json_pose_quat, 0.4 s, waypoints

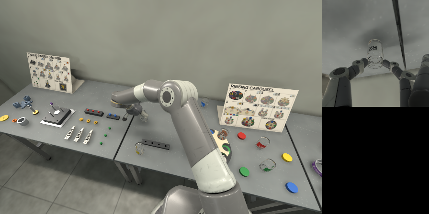R 593 459 89, 45 -21 -87, 47 88 3, 38, tips 0 -32 176, 30 124 157, 0 29 178, -30 124 157. Base. Camera 16 177 855, 64 17 -75, 25 -97 0
{"arm": {"position": [0.593, 0.459, 0.089], "rotation": [0.255, 0.235, 0.937, -0.049], "gripper": 0.038, "thumb": [0.000, -0.032, 0.176], "index": [0.030, 0.124, 0.157], "middle": [0.000, 0.029, 0.178], "ring": [-0.030, 0.124, 0.157]}, "base": [0.000, 0.000, 0.000]}

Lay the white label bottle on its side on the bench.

{"arm": {"position": [0.593, 0.450, 0.099], "rotation": [0.215, 0.242, 0.946, -0.034], "gripper": 0.021, "thumb": [0.000, -0.024, 0.174], "index": [0.030, 0.110, 0.168], "middle": [0.000, 0.018, 0.175], "ring": [-0.030, 0.111, 0.168]}}
